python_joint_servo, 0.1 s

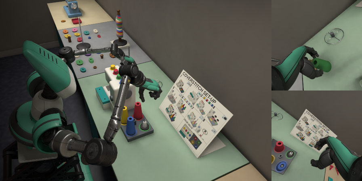R joints 142 58 -78 97 88 -97 39, 559 -260 323, 1 0 -100, 100 0 1, 45, tips 15 17 124, 24 77 126, 6 77 125, -10 41 66, -21 40 59. L joints 119 57 -92 84 76 -64 30, 699 317 86, -1 0 -100, -100 -1 1, 50, tips 15 -14 124, 23 -79 125, 7 -79 125, -10 -40 66, -21 -39 60. Torso joints 88. Base. Camera 181 -949 1008, 32 71 -63, 91 -41 0
right.servo_j([2.482, 1.013, -1.356, 1.691, 1.529, -1.699, 0.672])
right.gripper.move(0.045)
right.move_thumb(0.015, 0.017, 0.124)
right.move_index(0.024, 0.077, 0.126)
right.move_middle(0.006, 0.077, 0.125)
right.move_ring(-0.010, 0.041, 0.066)
right.move_little(-0.021, 0.040, 0.059)
left.servo_j([2.082, 0.999, -1.598, 1.464, 1.331, -1.115, 0.528])
left.gripper.move(0.050)
left.move_thumb(0.015, -0.014, 0.124)
left.move_index(0.023, -0.079, 0.125)
left.move_middle(0.007, -0.079, 0.125)
left.move_ring(-0.010, -0.040, 0.066)
left.move_little(-0.021, -0.039, 0.060)
torso.move(0.088)
base.move(0.000, 0.000, 0.000)

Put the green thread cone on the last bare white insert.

left.gripper.move(0.039)
left.move_thumb(0.015, -0.021, 0.124)
left.move_index(0.023, -0.074, 0.125)
left.move_middle(0.007, -0.074, 0.125)
left.move_ring(-0.010, -0.039, 0.066)
